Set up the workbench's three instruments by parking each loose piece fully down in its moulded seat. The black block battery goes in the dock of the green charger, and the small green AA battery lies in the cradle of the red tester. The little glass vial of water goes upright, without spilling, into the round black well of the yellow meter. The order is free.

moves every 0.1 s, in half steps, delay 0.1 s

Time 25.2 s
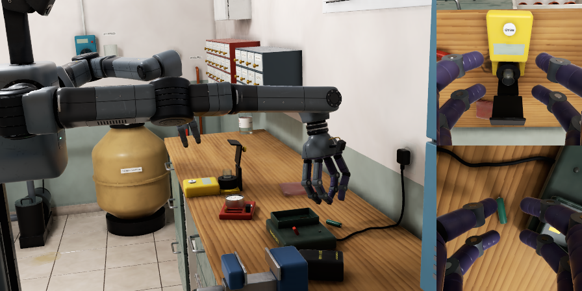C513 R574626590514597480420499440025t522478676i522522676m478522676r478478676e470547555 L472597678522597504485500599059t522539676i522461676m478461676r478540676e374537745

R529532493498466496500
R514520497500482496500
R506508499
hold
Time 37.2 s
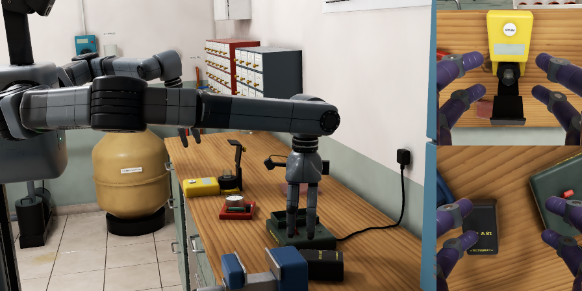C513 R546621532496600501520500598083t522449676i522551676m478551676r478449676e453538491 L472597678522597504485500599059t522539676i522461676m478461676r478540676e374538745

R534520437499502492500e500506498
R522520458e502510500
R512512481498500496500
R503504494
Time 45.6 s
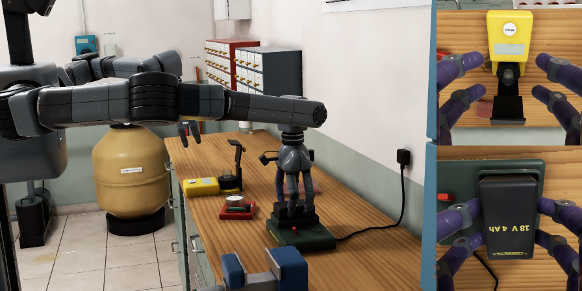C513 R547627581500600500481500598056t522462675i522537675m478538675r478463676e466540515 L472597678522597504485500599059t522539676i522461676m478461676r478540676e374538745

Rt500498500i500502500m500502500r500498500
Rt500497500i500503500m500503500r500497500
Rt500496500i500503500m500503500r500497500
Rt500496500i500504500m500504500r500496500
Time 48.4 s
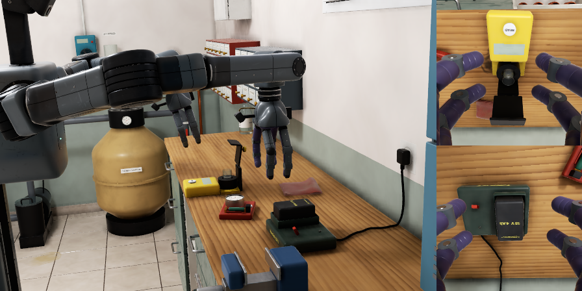C513 R532597578500600499481501598099t522441676i522559676m478558676r478441676e458527502 L472597678522597504485500599059t522539676i522461676m478461676r478540676e374538745

hold
hold
hold
hold
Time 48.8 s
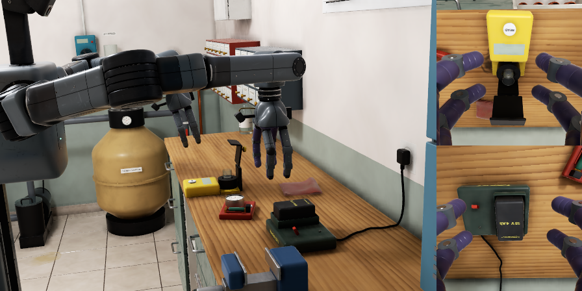C513 R532597578500600499481501598099t522441676i522559676m478558676r478441676e458527502 L472597678522597504485500599059t522539676i522461676m478461676r478540676e374538745

hold
hold
hold
hold
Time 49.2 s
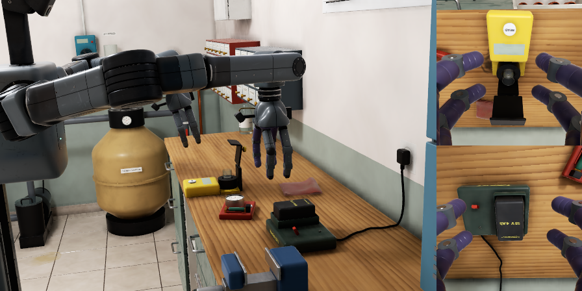C513 R532597578500600499481501598099t522441676i522559676m478558676r478441676e458527502 L472597678522597504485500599059t522539676i522461676m478461676r478540676e374538745

hold
hold
hold
hold
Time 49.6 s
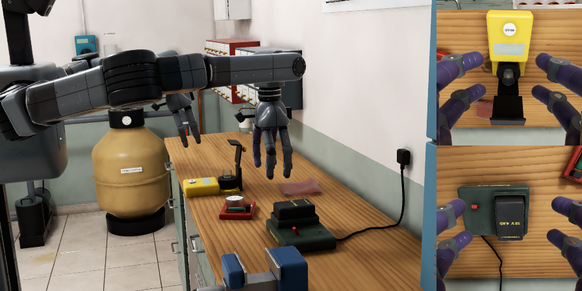C513 R532597578500600499481501598099t522441676i522559676m478558676r478441676e458527502 L472597678522597504485500599059t522539676i522461676m478461676r478540676e374538745

done
